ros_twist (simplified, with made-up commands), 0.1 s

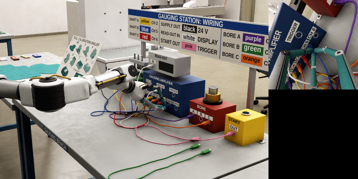R 852 -287 896, 82 14 -55, -55 -9 -83, 6, tips 0 -7 198, 8 6 200, -9 6 199. Base. Camera 98 -1719 1447, 38 88 -28, 92 -40 -1

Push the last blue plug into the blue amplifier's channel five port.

twist: {linear: {x: 0.050, y: -0.001, z: 0.008}, angular: {x: 0.00, y: 0.00, z: 0.00}}
gripper: {position: 0.000}
thumb: {thumb_x: 0.000, thumb_y: 0.000, thumb_z: 0.000}
index: {index_x: 0.000, index_y: 0.000, index_z: 0.000}
middle: {middle_x: 0.000, middle_y: 0.000, middle_z: 0.000}
cmd_vel: {linear: {x: -0.001, y: -0.001}, angular: {z: -0.01}}
